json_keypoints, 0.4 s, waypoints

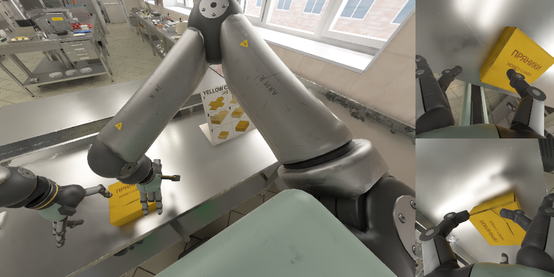R 421 18 105, 29 -8 -95, -85 44 -30, 52, tips 0 -36 131, 23 101 130, 0 34 133, -23 103 129. L 431 232 105, 6 -13 -99, 41 -90 14, 84, tips 0 51 145, 23 -101 131, 0 -50 147, -23 -103 129. Base. Camera 124 -35 605, 59 -32 -74, -48 -88 0
{"right": {"points": [385.6, 27.6, 219.0, 451.2, 2.7, 115.3, 390.4, 34.3, 94.0], "thumb": [0.0, -35.7, 131.5], "index": [23.0, 101.4, 130.3], "middle": [0.0, 33.6, 133.0], "ring": [-23.0, 102.6, 129.1]}, "left": {"points": [423.5, 247.6, 223.8, 451.8, 185.3, 112.3, 409.2, 279.0, 97.7], "thumb": [0.0, 51.3, 145.2], "index": [23.0, -101.1, 130.6], "middle": [0.0, -50.3, 146.5], "ring": [-23.0, -102.7, 128.9]}, "base": [0.0, 0.0, 0.000]}

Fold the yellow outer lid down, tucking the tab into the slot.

{"right": {"points": [392.1, -13.2, 248.8, 446.5, -27.0, 136.9, 381.1, -0.8, 124.7], "thumb": [0.0, -35.7, 131.8], "index": [23.0, 102.7, 129.1], "middle": [0.0, 33.3, 133.4], "ring": [-23.0, 103.3, 128.9]}, "left": {"points": [414.3, 290.4, 253.0, 442.3, 228.4, 141.3, 399.9, 322.1, 127.0], "thumb": [0.0, 51.9, 145.2], "index": [23.0, -103.4, 129.1], "middle": [0.0, -50.2, 146.0], "ring": [-23.0, -102.8, 128.9]}}
